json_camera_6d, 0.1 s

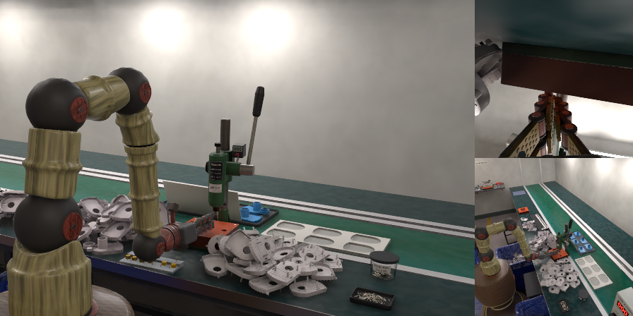R -91 192 1645, 51 -13 85, -86 4 51, 1. Base. Camera 596, 3 -98 -20
{"arm": {"position": [-0.091, 0.192, 1.645], "rotation": [0.098, 0.991, 0.093, -0.857, 0.037, 0.514], "gripper": 0.001}, "base": [0.000, 0.000, 0.000]}

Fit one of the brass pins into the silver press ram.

{"arm": {"position": [-0.091, 0.192, 1.646], "rotation": [0.097, 0.991, 0.092, -0.858, 0.036, 0.513], "gripper": 0.000}, "base": [0.000, 0.000, 0.000]}
